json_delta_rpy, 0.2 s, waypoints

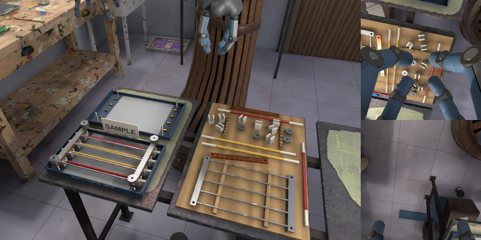R 462 -353 237, 0 0 -100, 0 100 0, 195, tips 0 -110 179, 109 0 179, 0 109 179, -109 0 179. L 429 440 319, 11 -1 -99, -1 -100 1, 40, tips 0 30 179, 29 0 179, 0 -30 179, -29 0 179. Camera 1049 1027 730, -48 -59 -65, -77 63 -1

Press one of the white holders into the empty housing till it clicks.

{"right": {"position": {"x": 0.0, "y": 0.2, "z": -0.2}, "rotation": {"roll": 0.0, "pitch": 0.0, "yaw": -0.1}}, "left": {"position": {"x": 12.2, "y": 3.1, "z": -0.5}, "rotation": {"roll": -0.1, "pitch": -2.4, "yaw": 0.0}, "thumb": {"thumb_x": 0.0, "thumb_y": 0.0, "thumb_z": 0.6}, "index": {"index_x": 0.3, "index_y": 0.0, "index_z": 0.3}, "middle": {"middle_x": 0.0, "middle_y": 0.2, "middle_z": 0.8}, "ring": {"ring_x": -0.3, "ring_y": 0.0, "ring_z": 0.3}}}
